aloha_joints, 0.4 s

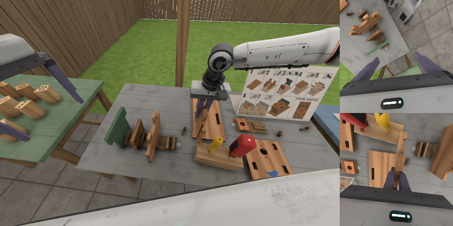R joints 108 44 -115 109 -81 74 -104, 434 -198 156, -1 0 -100, 27 96 0, 15. L joints 145 56 -125 116 -59 90 -77, 370 265 328, 0 0 -100, -78 62 0, 128. Torso joints 384. Base. Head -9 52. Camera 145 -12 566, 61 -9 -78, -15 -99 0
[2.530, 0.969, -2.180, 2.020, -1.027, 1.573, -1.352, 1.00, 1.888, 0.761, -2.014, 1.897, -1.411, 1.293, -1.807, 0.11, 0.384, 0.000, 0.000, 0.000, -0.152, 0.902]

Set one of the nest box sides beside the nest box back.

[2.529, 0.969, -2.181, 2.023, -1.029, 1.571, -1.351, 1.00, 1.850, 0.914, -2.060, 1.766, -1.450, 1.279, -2.076, 0.00, 0.384, 0.000, 0.000, 0.000, -0.152, 0.902]
